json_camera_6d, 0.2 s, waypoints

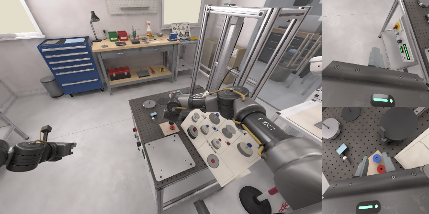R 75 74 852, 9 17 98, 99 9 -10, 40. L -427 185 610, 2 13 99, 100 2 -2, 0. Base. Camera 1479, 0 -76 -65
{"right": {"position": [0.075, 0.074, 0.852], "rotation": [0.104, -0.981, 0.162, 0.991, 0.088, -0.102], "gripper": 0.040}, "left": {"position": [-0.427, 0.185, 0.610], "rotation": [0.026, -0.991, 0.128, 0.999, 0.024, -0.022], "gripper": 0.000}, "base": [0.000, 0.000, 0.000]}

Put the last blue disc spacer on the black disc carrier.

{"right": {"position": [0.076, 0.078, 0.863], "rotation": [0.104, -0.981, 0.162, 0.991, 0.088, -0.102], "gripper": 0.040}, "left": {"position": [-0.427, 0.185, 0.609], "rotation": [0.026, -0.991, 0.128, 0.999, 0.024, -0.022], "gripper": 0.000}, "base": [0.000, 0.000, 0.000]}
